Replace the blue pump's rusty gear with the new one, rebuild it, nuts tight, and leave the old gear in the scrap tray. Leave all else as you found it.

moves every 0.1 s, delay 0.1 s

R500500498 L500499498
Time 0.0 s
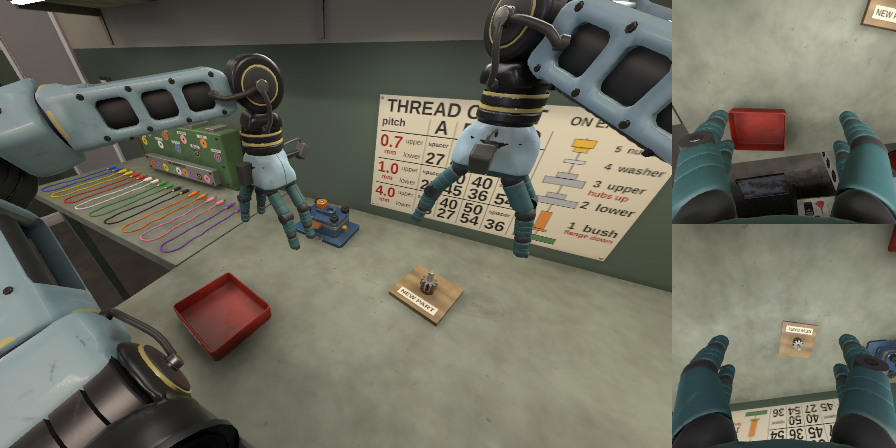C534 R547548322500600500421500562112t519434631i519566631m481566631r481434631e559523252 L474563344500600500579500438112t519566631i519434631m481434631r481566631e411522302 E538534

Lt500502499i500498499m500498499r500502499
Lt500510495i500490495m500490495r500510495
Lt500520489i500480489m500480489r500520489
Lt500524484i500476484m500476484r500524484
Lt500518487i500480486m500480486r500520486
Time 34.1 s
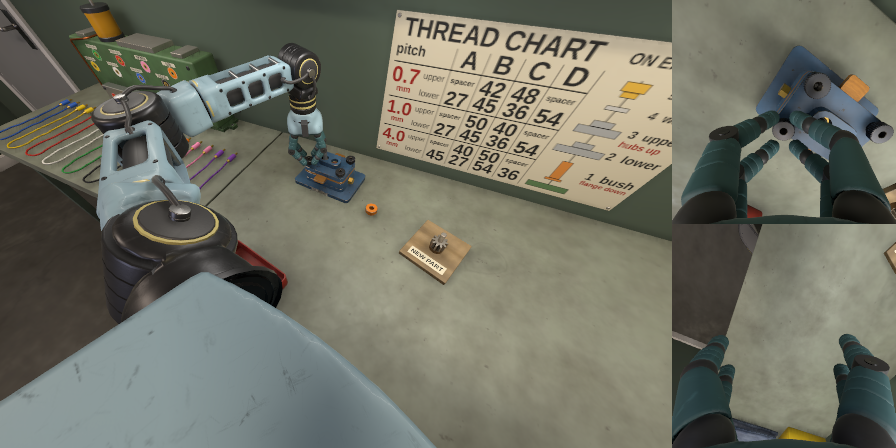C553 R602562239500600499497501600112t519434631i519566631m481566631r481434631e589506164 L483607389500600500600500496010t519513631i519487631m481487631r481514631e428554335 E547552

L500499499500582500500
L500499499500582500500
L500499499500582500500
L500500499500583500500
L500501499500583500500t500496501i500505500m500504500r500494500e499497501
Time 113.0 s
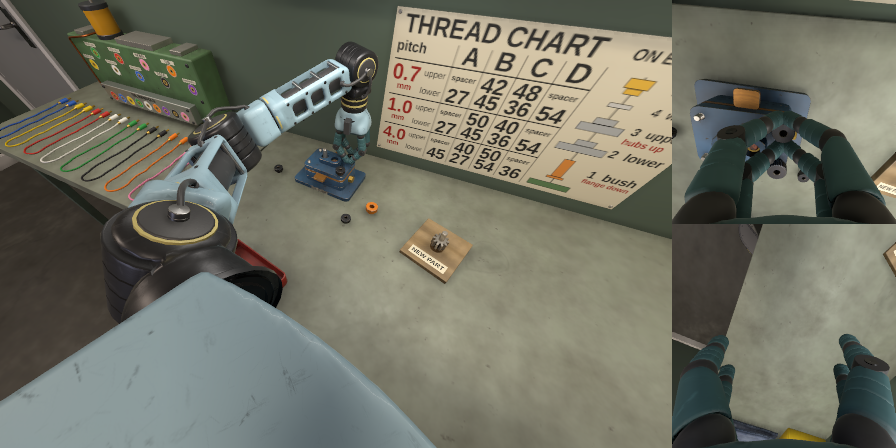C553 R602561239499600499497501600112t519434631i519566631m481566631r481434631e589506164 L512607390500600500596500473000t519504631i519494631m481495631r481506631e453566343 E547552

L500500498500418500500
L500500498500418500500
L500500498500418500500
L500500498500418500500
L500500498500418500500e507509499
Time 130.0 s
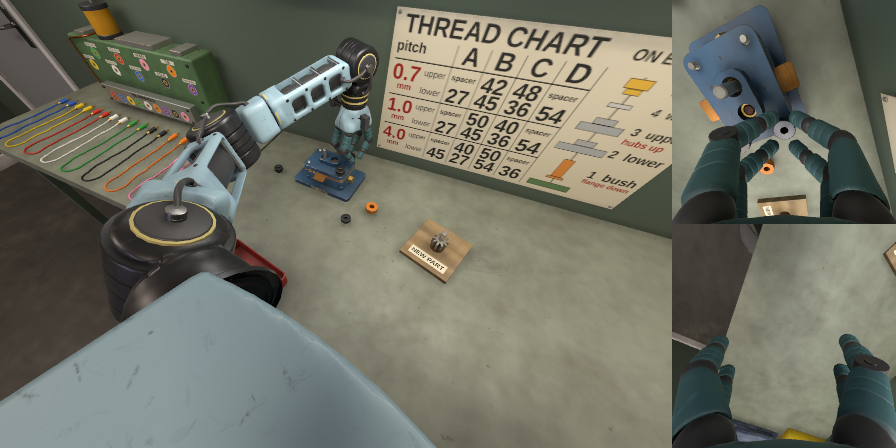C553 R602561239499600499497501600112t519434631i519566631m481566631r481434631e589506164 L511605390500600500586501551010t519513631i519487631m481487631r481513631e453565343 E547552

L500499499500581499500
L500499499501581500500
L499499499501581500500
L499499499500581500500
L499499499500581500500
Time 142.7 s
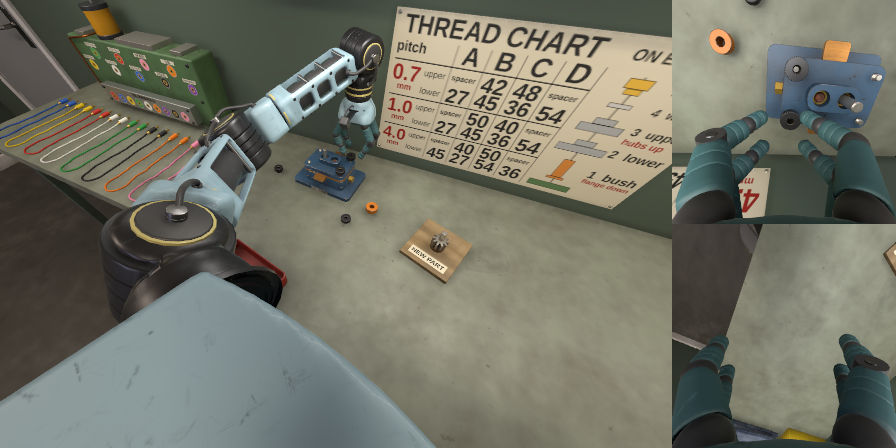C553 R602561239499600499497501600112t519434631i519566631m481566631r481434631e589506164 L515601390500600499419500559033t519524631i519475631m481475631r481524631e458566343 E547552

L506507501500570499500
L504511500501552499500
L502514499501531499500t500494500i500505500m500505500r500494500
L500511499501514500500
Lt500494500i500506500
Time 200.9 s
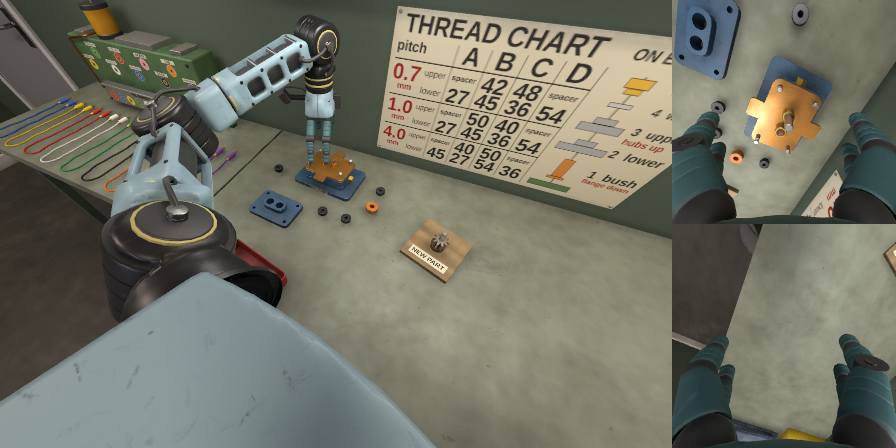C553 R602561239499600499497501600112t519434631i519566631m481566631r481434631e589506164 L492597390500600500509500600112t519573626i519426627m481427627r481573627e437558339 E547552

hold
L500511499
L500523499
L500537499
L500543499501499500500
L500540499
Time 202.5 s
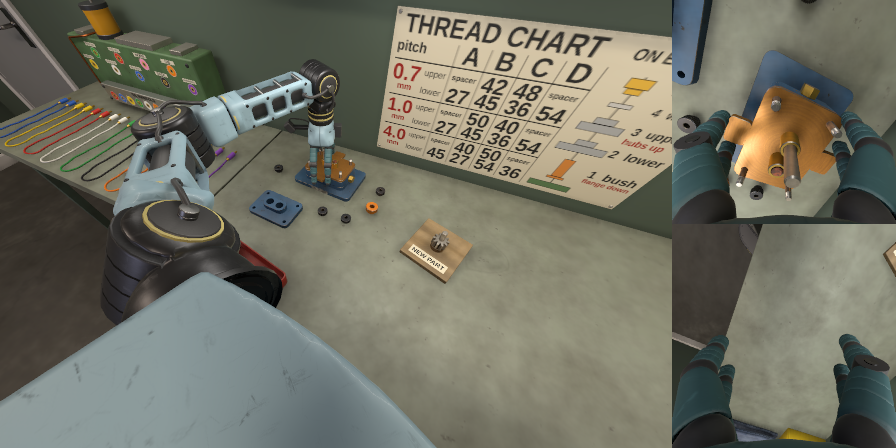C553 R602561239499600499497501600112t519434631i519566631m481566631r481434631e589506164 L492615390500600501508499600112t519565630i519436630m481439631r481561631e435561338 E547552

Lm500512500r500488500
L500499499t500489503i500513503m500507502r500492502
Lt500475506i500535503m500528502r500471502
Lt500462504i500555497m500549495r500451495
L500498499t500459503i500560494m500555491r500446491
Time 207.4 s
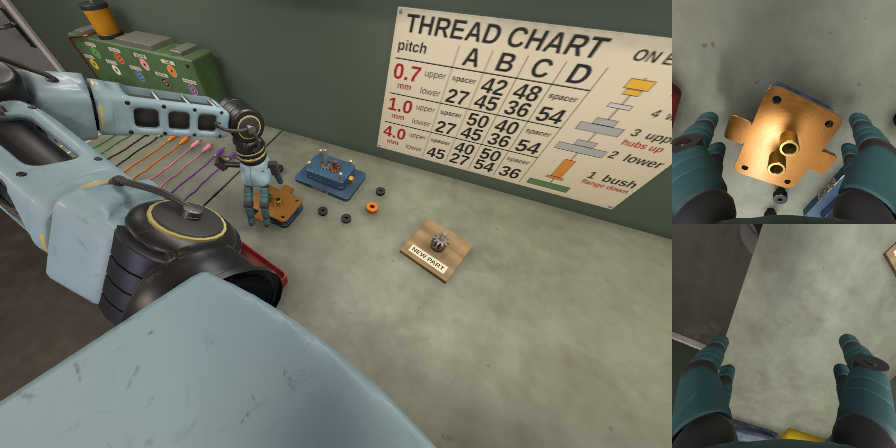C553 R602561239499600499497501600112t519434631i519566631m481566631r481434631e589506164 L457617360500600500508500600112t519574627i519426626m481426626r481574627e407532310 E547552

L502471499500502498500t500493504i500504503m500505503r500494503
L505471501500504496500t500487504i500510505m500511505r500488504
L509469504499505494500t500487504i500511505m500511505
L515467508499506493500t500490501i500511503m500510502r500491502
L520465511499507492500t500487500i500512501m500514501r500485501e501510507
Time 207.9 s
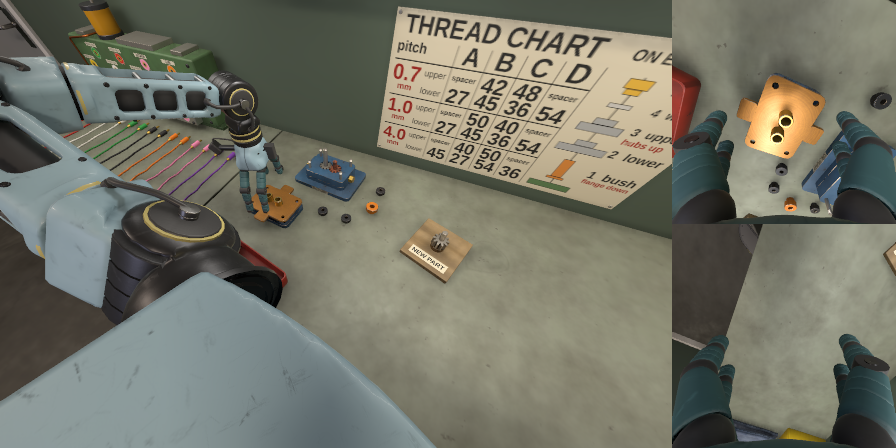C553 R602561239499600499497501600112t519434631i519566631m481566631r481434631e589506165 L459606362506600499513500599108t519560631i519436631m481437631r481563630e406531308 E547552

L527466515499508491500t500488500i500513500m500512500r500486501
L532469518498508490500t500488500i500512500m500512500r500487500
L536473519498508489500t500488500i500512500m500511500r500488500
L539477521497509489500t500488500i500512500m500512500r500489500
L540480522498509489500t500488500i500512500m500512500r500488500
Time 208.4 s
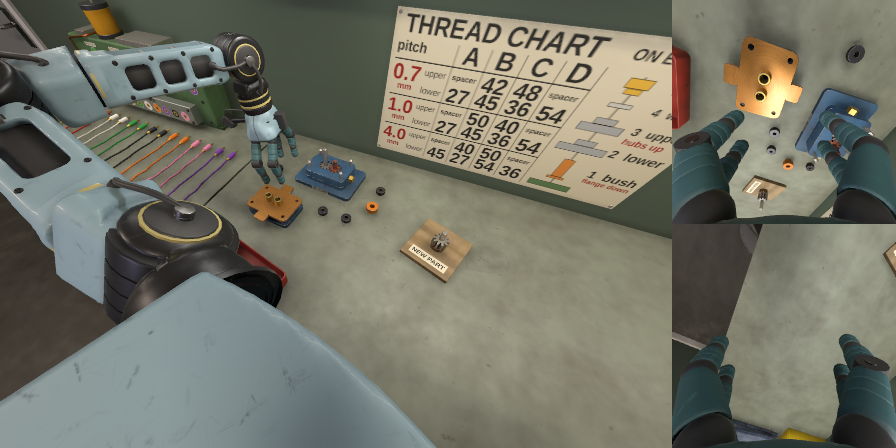C553 R602561239499600499497501600112t519434631i519566631m481566631r481434631e589506164 L472594369518598495524500597070t519541631i519454631m481455631r481544631e409537316 E547552

L542484522497509489500t500488500i500512500m500511500r500488500
L543488523497509489500t500488500i500512500m500512500r500488500
L544492523497509489500t500488500i500512500m500512500r500488500
L543496523497509489500t500488500i500512500m500512500r500488500
L541500522497508489500t500495500i500512500m500512500r500487500
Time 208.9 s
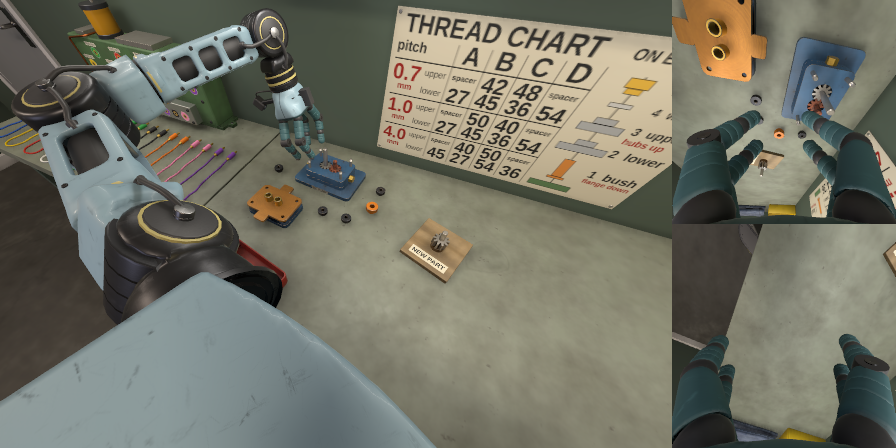C553 R602561239499600499497501600112t519434631i519566631m481566631r481434631e589506164 L487589377530595488535501594038t519524631i519470631m481470631r481528631e417545327 E547552

L537505519497508490500t500495500i500512500m500512500r500494500
L533509517497508491500t500497500i500506500m500506500r500494500
L526513513497507492500t500499500r500499500
L520515510497507492500t500493498i500510497m500510497r500488497
L512515506498505494500t500499499i500502499m500502499r500498499
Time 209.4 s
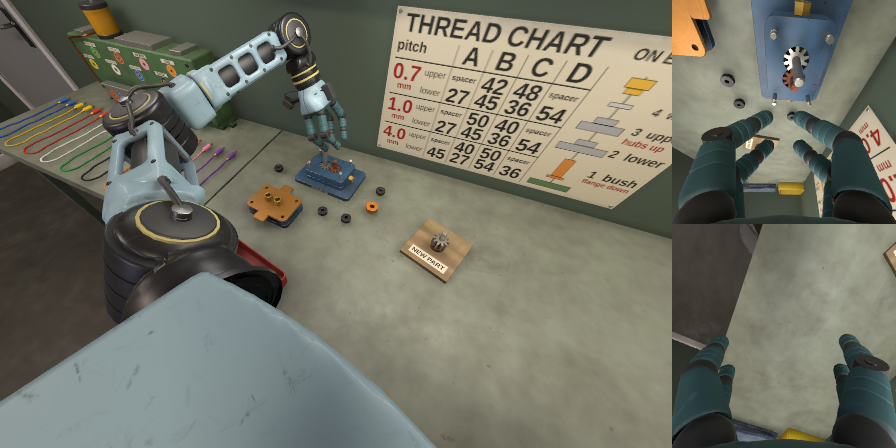C553 R602561239499600499497501600112t519434631i519566631m481566631r481434631e589506164 L501592384540589479545501589020t519518631i519481631m481481631r481518631e430555336 E547552

L507514503499504495500t500494498i500509497m500510497r500491497
L503509501t500502501i500498501m500498501r500503501
hold
hold
L500500499500500500500
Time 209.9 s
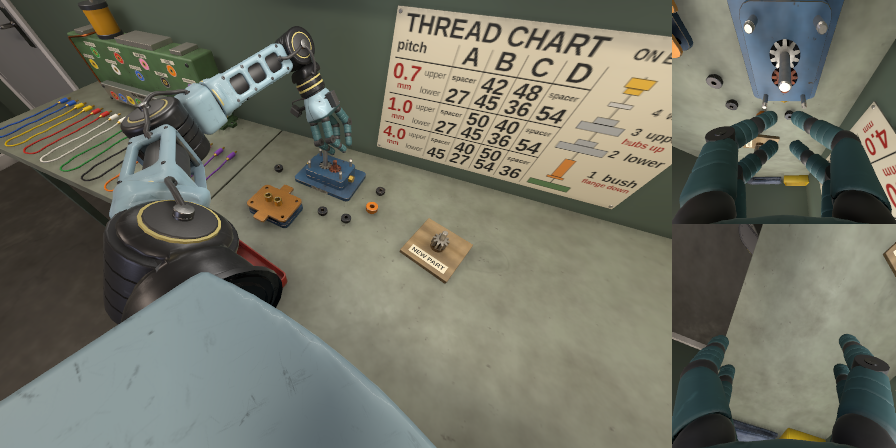C553 R602561239499600499497501600112t519434631i519566631m481566631r481434631e589506164 L504596386544587476549500587015t519516631i519484631m481484631r481516631e434558338 E547552

Lt500501500
hold
L499500499
L499507498
L499516499
L499524499
L499528499
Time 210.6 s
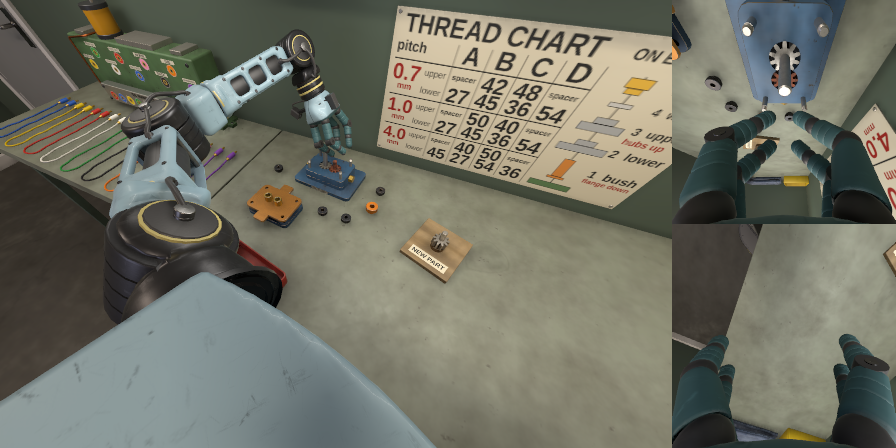C553 R602561239499600499497501600112t519434631i519566631m481566631r481434631e589506164 L503599386544587475549500587017t519517631i519484631m481484631r481516631e434559338 E547552

L499525499
L499520499
L499512499
hold
hold
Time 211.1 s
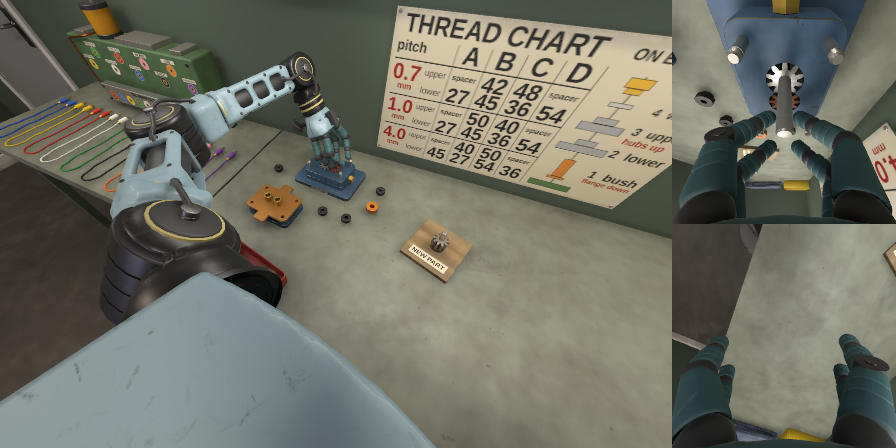C553 R602561239499600499497501600112t519434631i519566631m481566631r481434631e589506164 L503608386544587475549500587017t519517631i519484631m481484631r481516631e434560338 E547552

Lt500495500i500505500m500505500r500495500
L500499498
Lt500495500m500505500r500495500
Lt500499500i500505500m500505500r500495500
Li500499500m500505500r500495500
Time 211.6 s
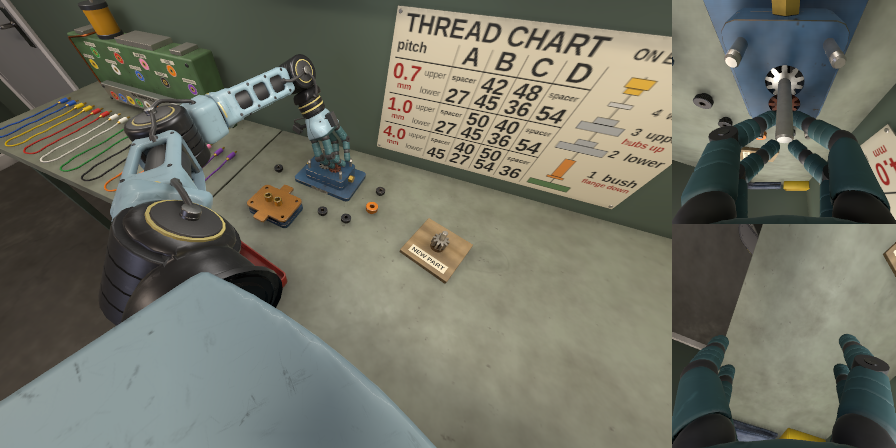C553 R602561239499600499497501600112t519434631i519566631m481566631r481434631e589506164 L503608386544587475549500587009t519513631i519487631m481489631r481511631e434560338 E547552

Lm500505500r500495500
Li500499500m500505500r500495500
Lt500495499i500508498m500504498r500496498
Lt500490496i500516494m500512494r500488494
Lt500485493i500523489m500519488r500481488
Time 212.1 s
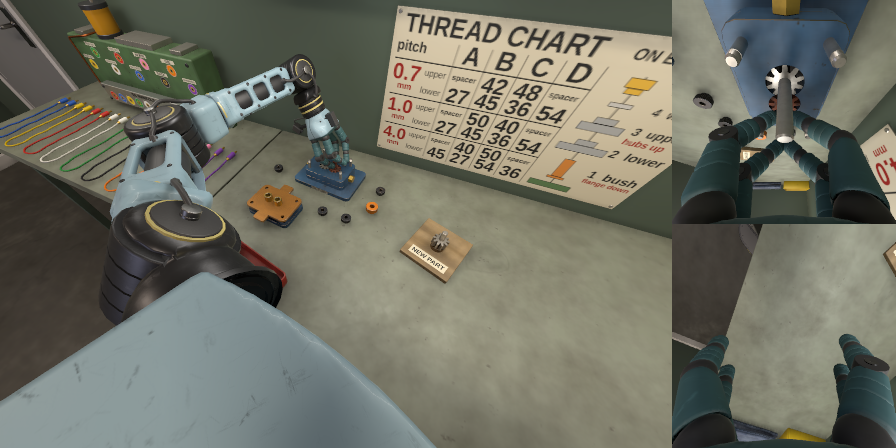C553 R602561239499600499497501600112t519434631i519566631m481566631r481434631e589506164 L503608386544587475549500587008t519512631i519488631m481494631r481507631e434560337 E547552

L500498499i500523488m500520488r500480488
L500493499t500485493i500523488
L500486499
L499476498
L499467498
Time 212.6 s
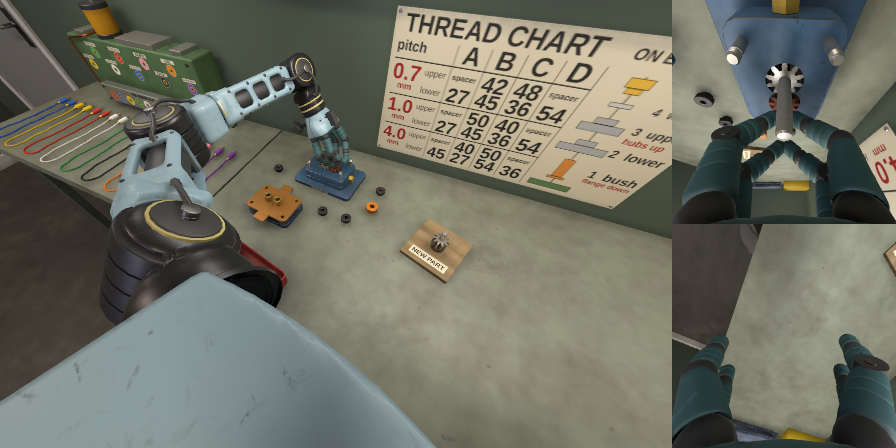C553 R602561239499600499497501600112t519434631i519566631m481566631r481434631e589506164 L503606386543587475549500587006t519511631i519489631m481495630r481505630e434560337 E547552

L499458498
L500454499
L500455499
L500460499e507492504
L500473498
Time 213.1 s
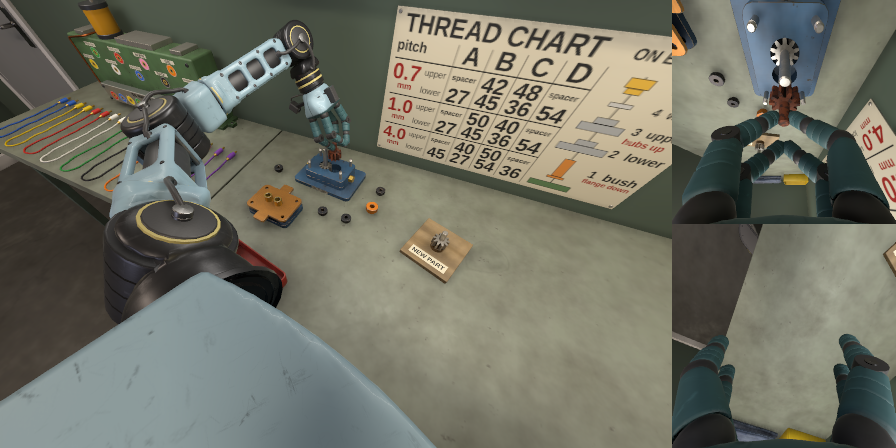C553 R602561239499600499497501600112t519434631i519566631m481566631r481434631e589506164 L503592386544587476549500587006t519511631i519489631m481495630r481505630e434558338 E547552

L500484498
hold
hold
hold
hold
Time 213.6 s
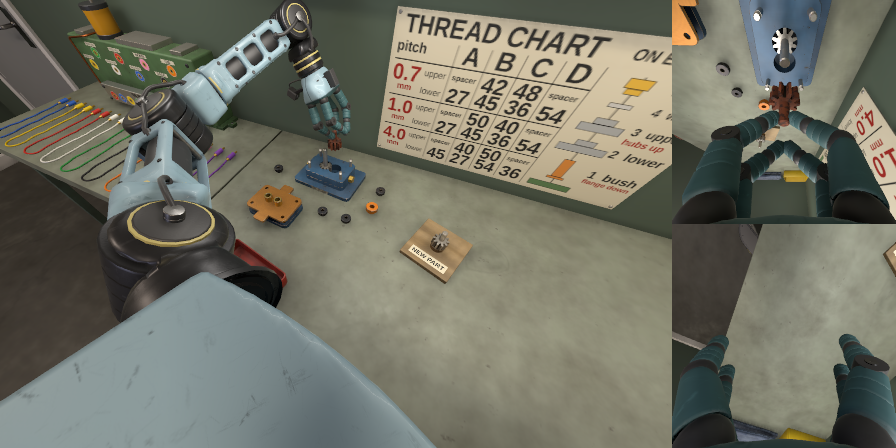C553 R602561239499600499497501600112t519434631i519566631m481566631r481434631e589506164 L503586386544587475549500587006t519511631i519489631m481495630r481505630e435556339 E547552

L499494498
L499490498500499500500
L500490499
L500493499
hold
hold
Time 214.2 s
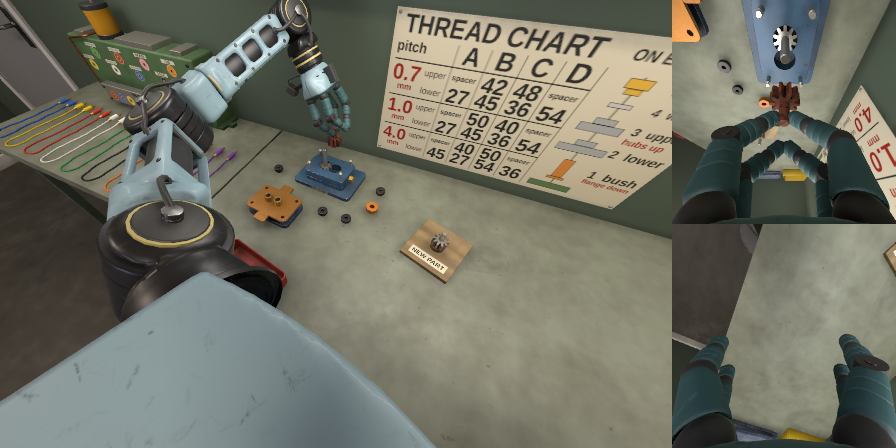C553 R602561239499600499497501600112t519434631i519566631m481566631r481434631e589506164 L503583386544587476549500587006t519511631i519489631m481495630r481505630e436556339 E547552

hold
B499497500
B495488500
B490475500
B485462500
B482452500
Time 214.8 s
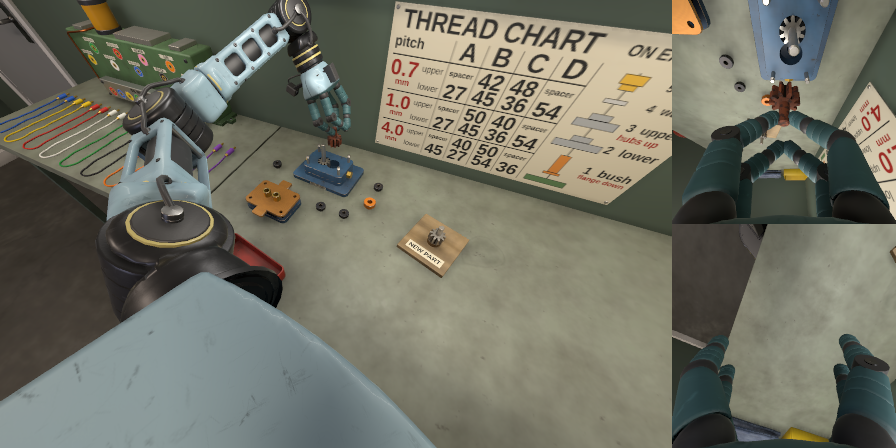C553 R602561238499600499497501600112t519434631i519566631m481566631r481434631e590506161 L504584385544586475549500587006t519511631i519489631m481495630r481505630e436555337 E547552

B479445500
B477442500
B477441500
B479445500
B482451501
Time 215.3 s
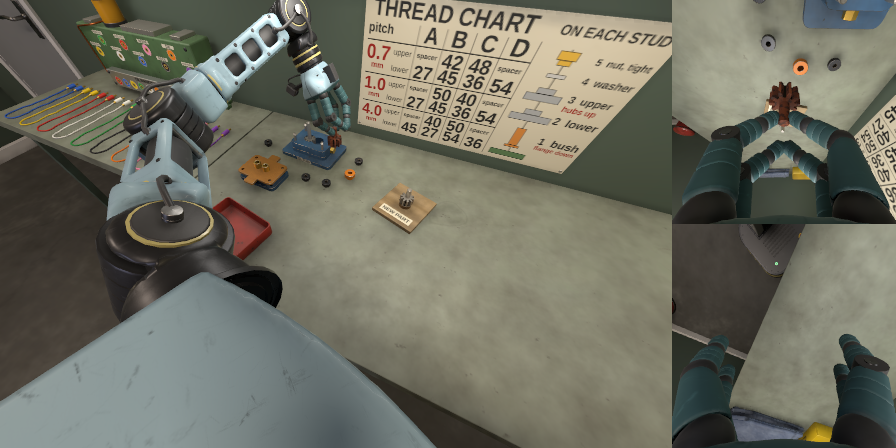C553 R602561239499600499497501600112t519434631i519566631m481566631r481434631e589506165 L503583386544587476549500587006t519511631i519489631m481495630r481505630e436556340 E547552

B485461500
B489472500
B494486500
hold
Lt500486494i500524487
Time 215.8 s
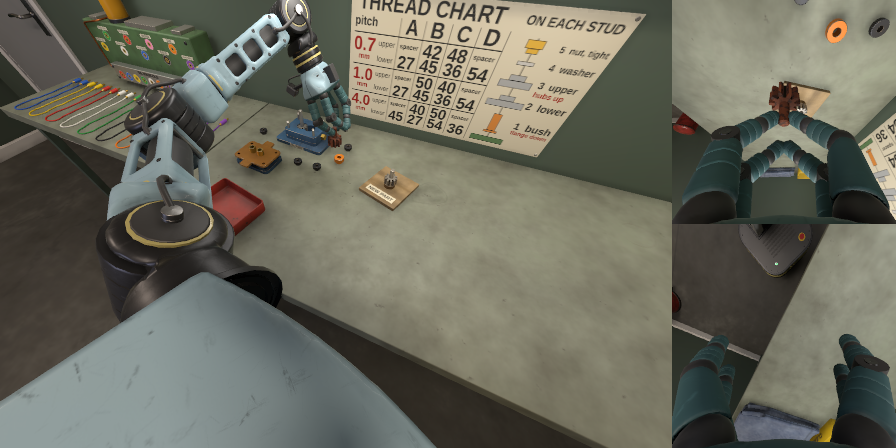C552 R602561240499600499497500600112t519434631i519566631m481566631r481434631e588506166 L503583387544587476549500587006t519511631i519489631m481495630r481505630e436556341 E547553

hold
hold
hold
hold
hold
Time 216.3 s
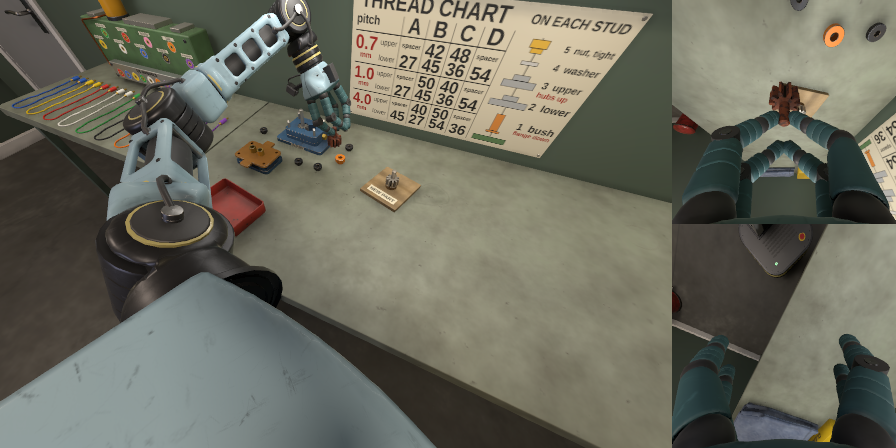C553 R602561239499600499497501600112t519434631i519566631m481566631r481434631e589506164 L503583386544587476549500587006t519511631i519489631m481495630r481505630e436556339 E547552

hold
L490500494
L479500487
L465501478
L453502471
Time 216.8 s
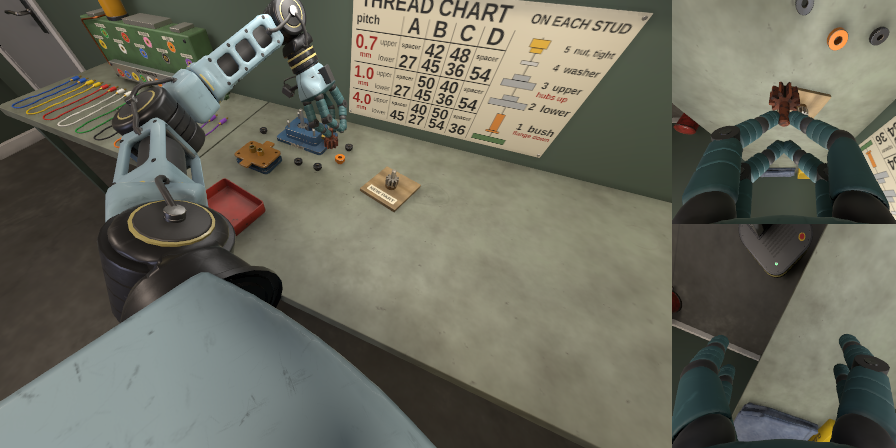C553 R602561239499600499497501600112t519434631i519566631m481566631r481434631e589506164 L498584383544587476548500587006t519511631i519489631m481495630r481505630e429554336 E547552

L442504465
L435506461
L430509458e453455443
L428511456e460461440
L427513456e467469440
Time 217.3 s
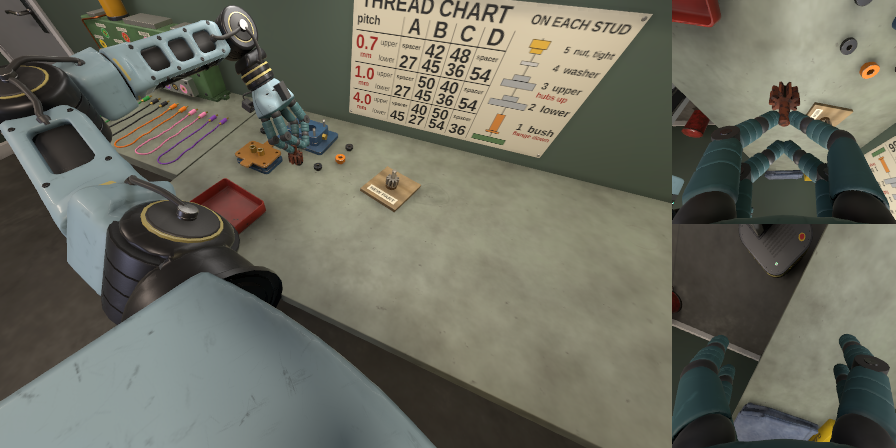C553 R602561239499600499497501600112t519434631i519566631m481566631r481434631e589506164 L474587369544587477548499587006t519511631i519489631m481495630r481505630e410538317 E547552

L427515456e473476441
L428518457
L431521458
L438523462
L447524467
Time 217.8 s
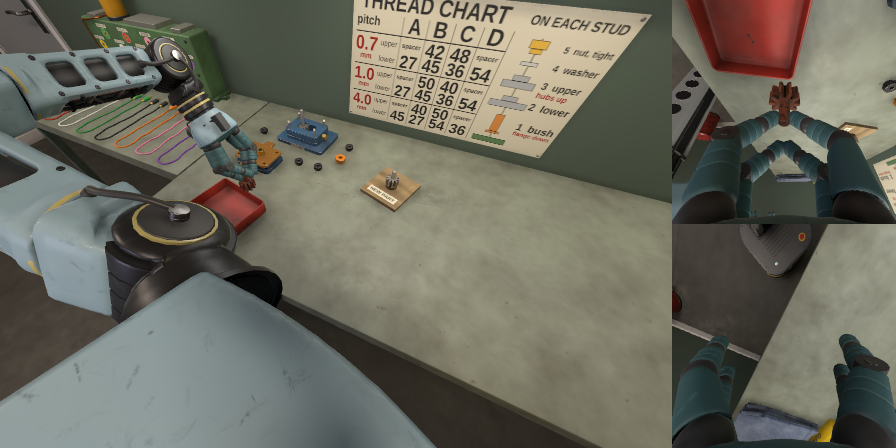C553 R602561239499600499497501600112t519434631i519566631m481566631r481434631e589506165 L447594354544586476548499588006t519511631i519489631m481495630r481505630e401530295 E547552

L461523475
L473522483
L485515490
hold
hold
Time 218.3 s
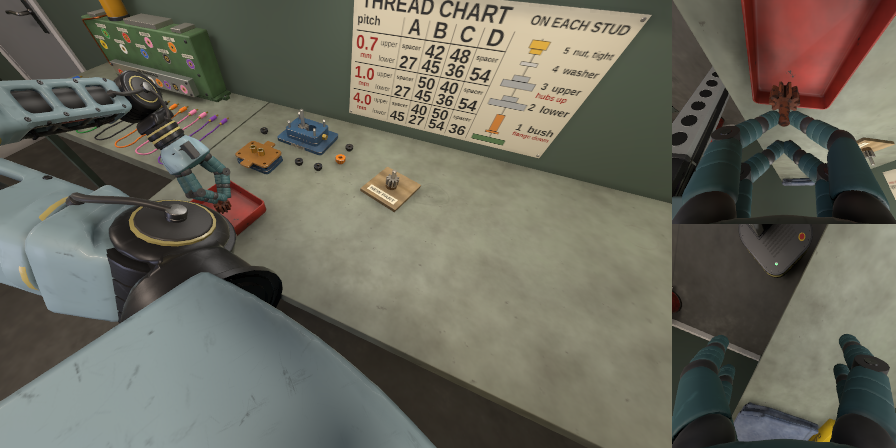C553 R602561239499600499497501600112t519434631i519566631m481566631r481434631e589506165 L436602348544586476548500587006t519511631i519489631m481495630r481505630e400530290 E547552

hold
hold
L500507499
L500514499
L500521499
L500523499e499509507
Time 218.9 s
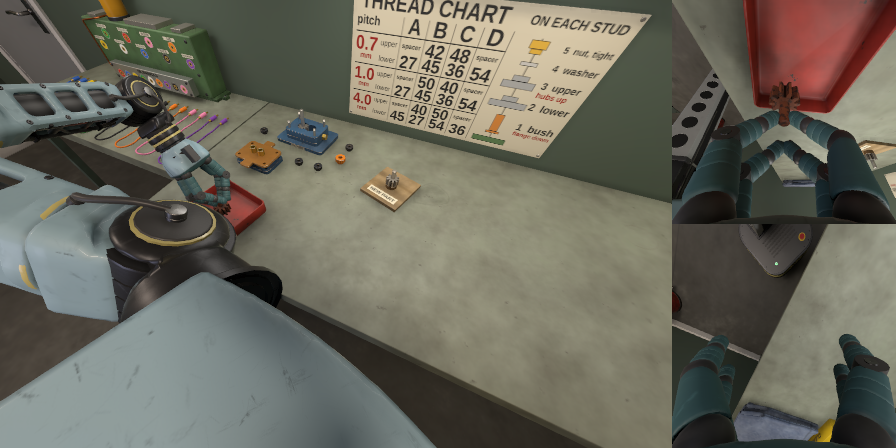C553 R602561239499600499497501600112t519434631i519566631m481566631r481434631e589506165 L435604347544586475549500587006t519511631i519489631m481495630r481505630e400530290 E547552

L500521499
L500516499
L500509499
L500505499t500489496i500519491m500515492r500485492
L500501499t500496499i500507498m500505498r500495498
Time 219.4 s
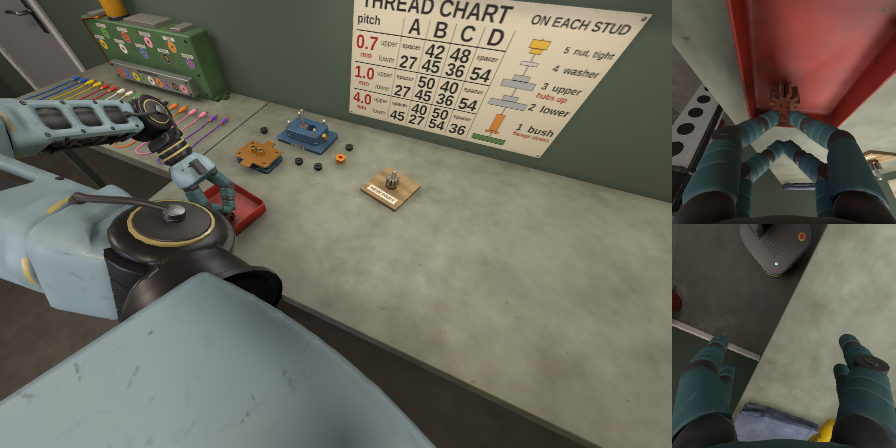C553 R602561239499600499497501600112t519434631i519566631m481566631r481434631e589506164 L436612347544586475549500587006t519511631i519489631m481495630r481505630e399533292 E547552

Lt500501500i500499500m500499500r500501500
Lt500503500i500497500m500497500r500503500
Lt500505500i500495500m500495500r500505500
Lt500507499i500494499m500491500r500509500
Lt500505500i500496500
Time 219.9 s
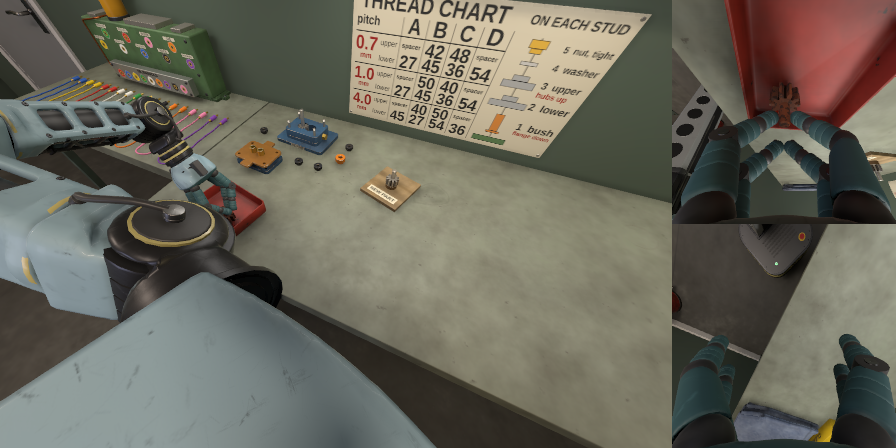C553 R602561239499600499497501600112t519434631i519566631m481566631r481434631e589506165 L436612348544587476549500587014t518516631i519485631m481491630r481510630e399533292 E547552

Lt500501500m500494500r500506500
Lm500496500
hold
Lt500499500
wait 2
L500492499
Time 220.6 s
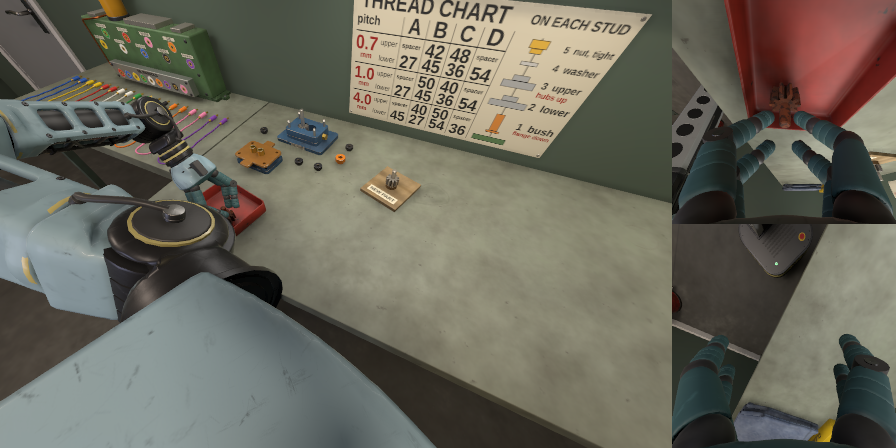C553 R602561239499600499497501600112t519434631i519566631m481566631r481434631e589506165 L436612348544587476549500587019t518518631i519482631m481482631r481517631e399533292 E547552

L501484499
L506475500500502500500
L514471503500503500500i500501499
L531471508500505500500t500496499i500508498m500506499r500494499
L548474513500506500500t500499500i500501500m500499500r500501500
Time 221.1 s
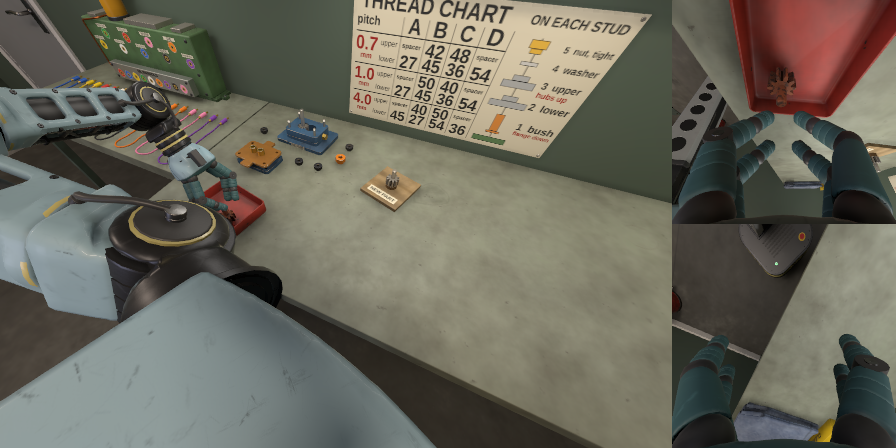C553 R602561240499600499497501600112t519434631i519566631m481566631r481434631e589506165 L439604349543587475551500586017t518517631i519484631m481483631r481516630e400531292 E547552

L564481517500507500500t500495498i500508497m500508497r500492497e508507534
L575486520500507500500t500501501i500498501m500499501r500502501e512513544
L580492522500506499500i500497501e516520551
L583495522500505499500
L584498522500505499500t500501500
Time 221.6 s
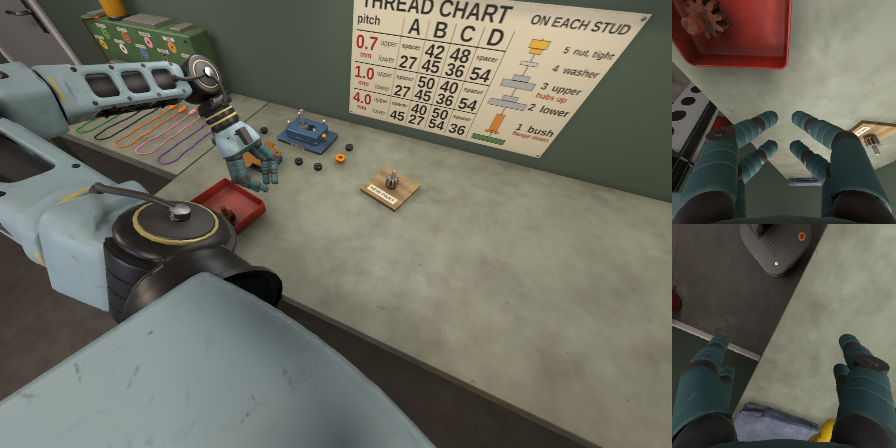C553 R602561239499600499497501600112t519434631i519566631m481566631r481434631e589506164 L464599355540587471558501581015t518516631i519485631m481485631r481515631e403534305 E547552

L584499522500504499500
L584501522501504499500
L585501522501504499500
L585502522501503499500
L585502522501503499500
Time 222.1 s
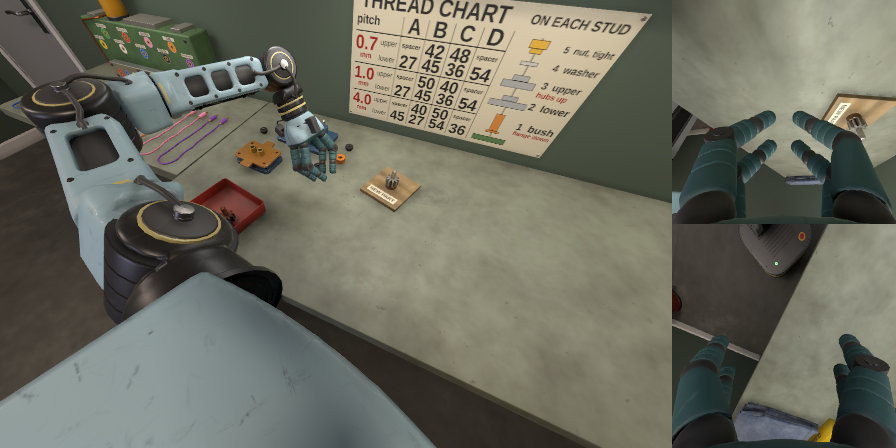C553 R602561239499600499497501600112t519434631i519566631m481566631r481434631e589506164 L500599365538587468564501577017t518516631i519484631m481484631r481516631e422551331 E547552

L584503522501503499500
L583503521e581527532
L578502519501502499500
L570501517
L557500514501502500500
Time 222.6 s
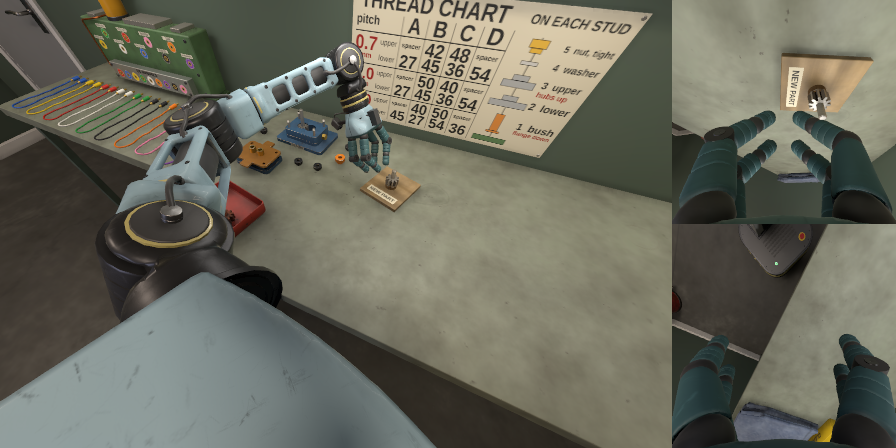C553 R602561239499600499497501600112t519434631i519566631m481566631r481434631e588506164 L531600373537586466567501574017t518516631i519484631m481484631r481516631e452562343 E547552

L544500511
L527500506
L514500503
hold
hold
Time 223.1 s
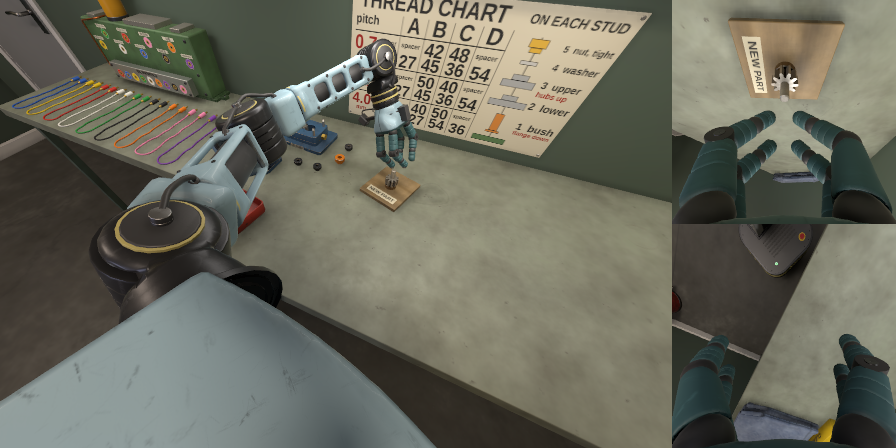C553 R602561239499600499497501600112t519434631i519566631m481566631r481434631e588506164 L542600376536586465568501574017t518516631i519484631m481484631r481516631e465562344 E547552

hold
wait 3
L499499500
hold
hold
hold
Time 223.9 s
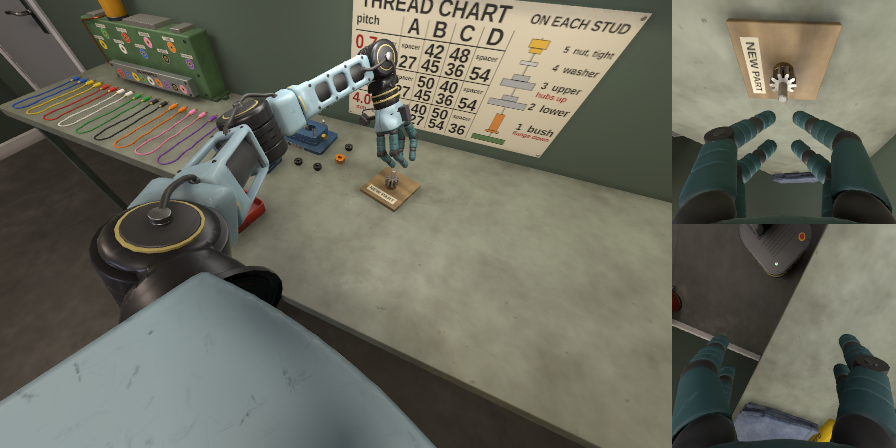C553 R602561239499600499497501600112t519434631i519566631m481566631r481434631e589506164 L542600377537587466568501574017t518516631i519484631m481484631r481516631e466562344 E547552

L499510499
L499520498
L498526498501499500500
L498524498
L499515498
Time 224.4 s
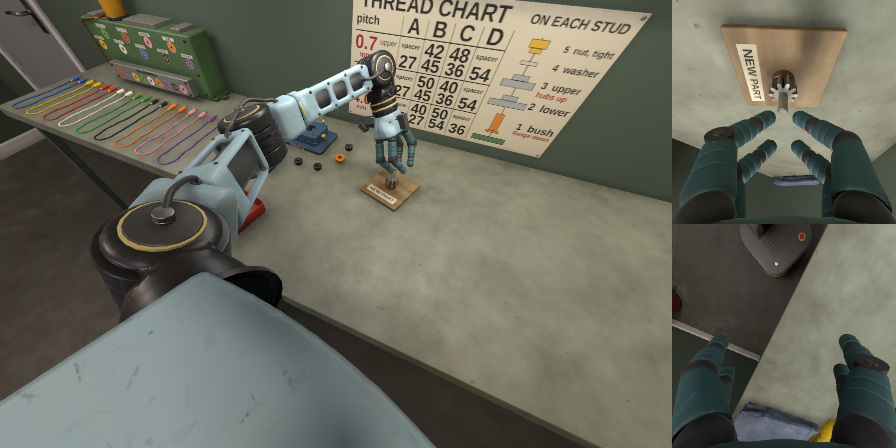C553 R602561239499600499497501600112t519434631i519566631m481566631r481434631e588506164 L542606377537587466567500574017t518516631i519484631m481484631r481516631e465563344 E547552

L499508498
hold
Lt500495500i500505500m500505500r500495500
hold
Lt500495500i500505500m500505500r500495500
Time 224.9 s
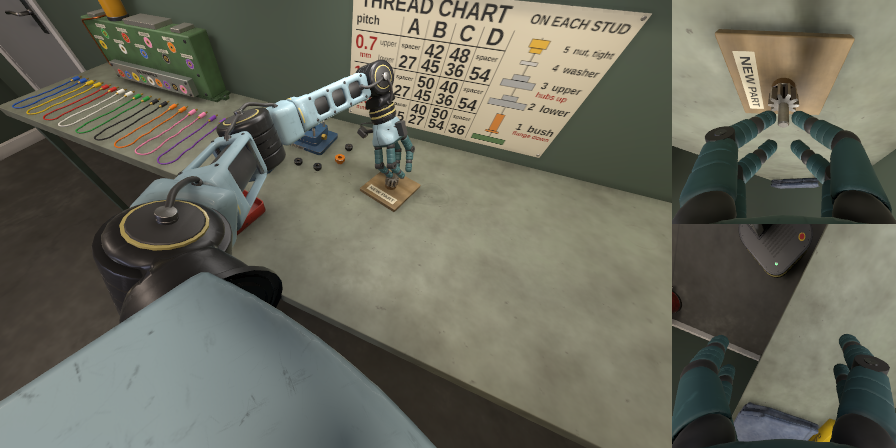C553 R602561239499600499497501600112t519434631i519566631m481566631r481434631e588506164 L542609377537587467567500574012t518514631i519485631m481486631r481514631e464565344 E547552

Lt500495500i500501500m500505500r500495500
Lt500501500m500505500r500495500
Lt500501500m500505500r500495500
Lm500505500r500495500
Lt500493498i500509497m500507497r500493497
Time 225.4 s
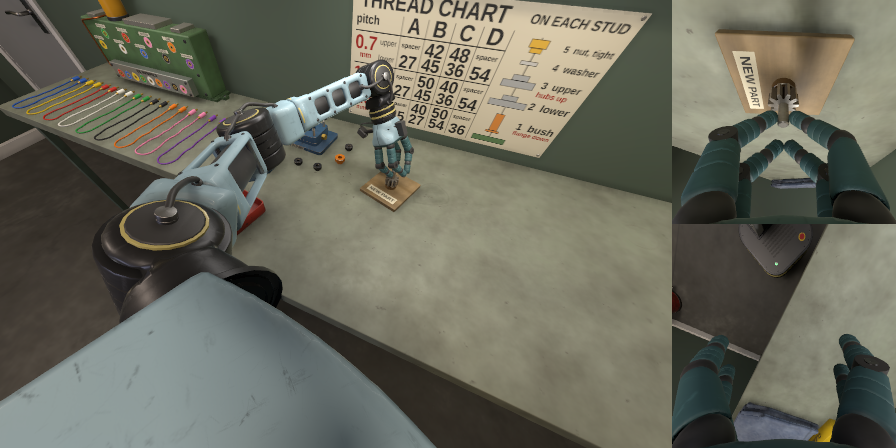C553 R602561239499600499497501600112t519434631i519566631m481566631r481434631e589506164 L542609377537587467567500574010t518513631i519486631m481493632r481507631e464565344 E547552

Lt500489496i500514494m500512494r500489494
Lt500492497i500511496m500509495r500492495
L500498499t500492497i500512495m500509495r500491495
L499490499
L499481499t500492497i500513495m500509495r500490495
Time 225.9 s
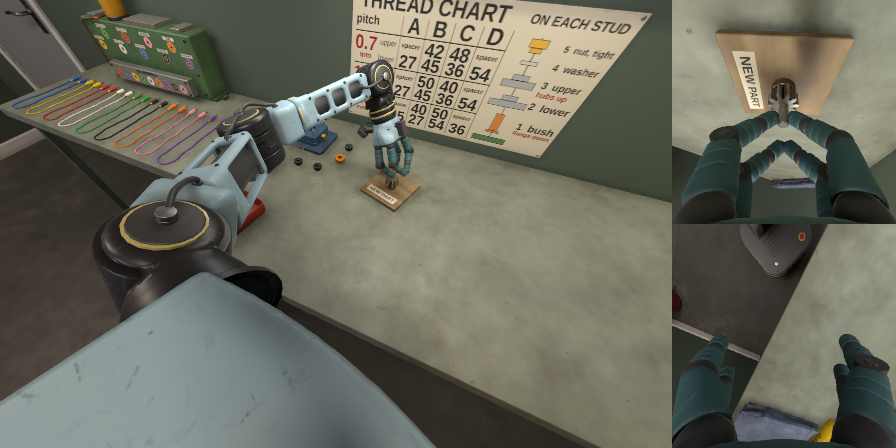C553 R602561239499600499497501600112t519434631i519566631m481566631r481434631e588506164 L542609376537587467567500574007t519510631i519488631m481495630r481506630e464565344 E547552

L499470499m500510495
L500464498t500491497i500514494r500490495
L499471498t500490496i500516493m500512494r500487494
Lt500488495i500518492m500515493r500485493
L499492499t500487494i500521490m500517491r500483491
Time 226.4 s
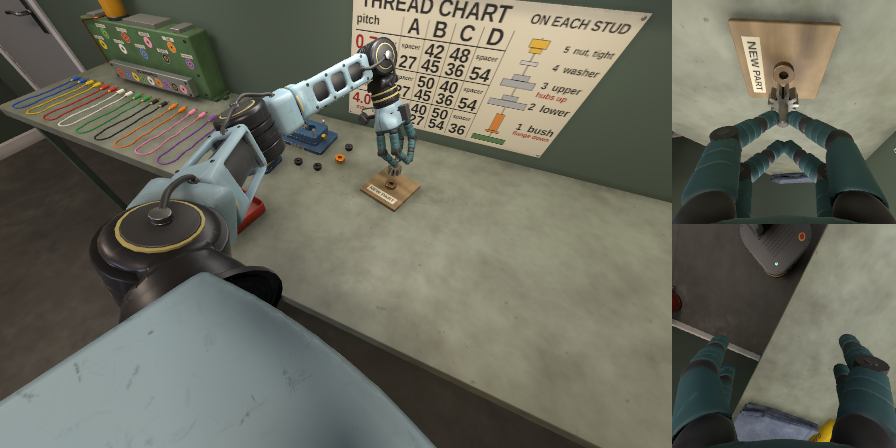C553 R602561239499600499497501600112t519434631i519566631m481566631r481434631e588506164 L542599376537587467567500574006t519510631i519488631m481495630r481506630e464561344 E547552

Lt500486493i500523488m500519489r500482489
L500498499t500485493i500524488m500520489r500480489
hold
Lt500486493r500481489
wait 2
L499499498
hold
